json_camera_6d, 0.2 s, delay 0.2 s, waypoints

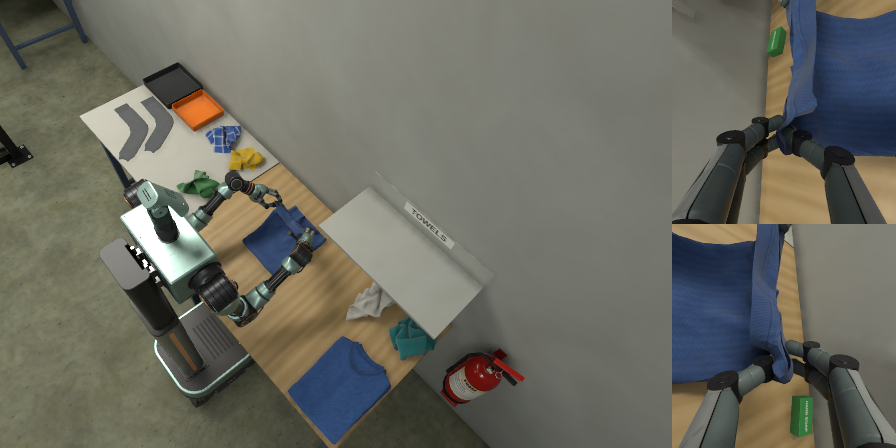R -131 43 2018, 2 -34 94, 62 -73 -28, 0, tips 0 -7 142, 12 9 145, -12 10 145. L -263 -94 2082, 71 37 60, -62 73 28, 0, tips 0 6 145, 12 -7 148, -12 -7 147. Base. Camera 1944, 10 -50 -86
{"right": {"position": [-0.131, 0.043, 2.018], "rotation": [-0.784, -0.590, -0.192, 0.620, -0.734, -0.278], "gripper": 0.000, "thumb": [0.000, -0.007, 0.142], "index": [0.012, 0.009, 0.145], "middle": [-0.012, 0.010, 0.145]}, "left": {"position": [-0.263, -0.094, 2.082], "rotation": [0.337, 0.571, -0.749, -0.621, 0.733, 0.279], "gripper": 0.000, "thumb": [0.000, 0.006, 0.145], "index": [0.012, -0.007, 0.148], "middle": [-0.012, -0.007, 0.147]}, "base": [0.000, 0.000, 0.000]}

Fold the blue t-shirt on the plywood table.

{"right": {"position": [-0.124, 0.045, 2.034], "rotation": [-0.777, -0.602, -0.185, 0.629, -0.732, -0.262], "gripper": 0.000, "thumb": [0.000, 0.018, 0.126], "index": [0.012, -0.013, 0.133], "middle": [-0.012, -0.011, 0.134]}, "left": {"position": [-0.255, -0.093, 2.098], "rotation": [0.367, 0.556, -0.745, -0.648, 0.728, 0.224], "gripper": 0.000, "thumb": [0.000, -0.027, 0.122], "index": [0.012, 0.023, 0.131], "middle": [-0.012, 0.020, 0.131]}, "base": [0.000, 0.000, 0.000]}
